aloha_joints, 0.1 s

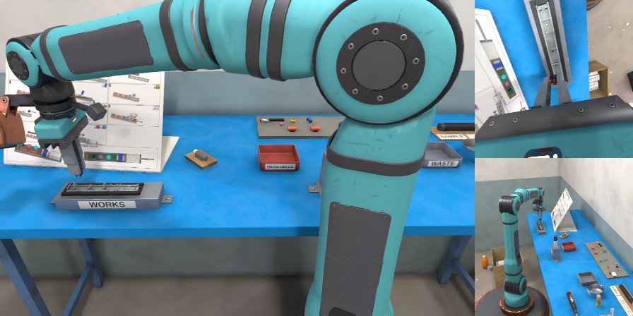R joints -64 -2 104 0 78 -27, 317 514 88, 0 -1 -100, -100 -2 0, 14. Camera -250 168 460, 85 1 -53, 1 -100 0
[-1.112, -0.031, 1.816, -0.008, 1.359, -0.473, 0.12]

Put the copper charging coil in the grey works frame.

[-1.138, -0.006, 1.801, -0.003, 1.346, -0.447, 0.00]
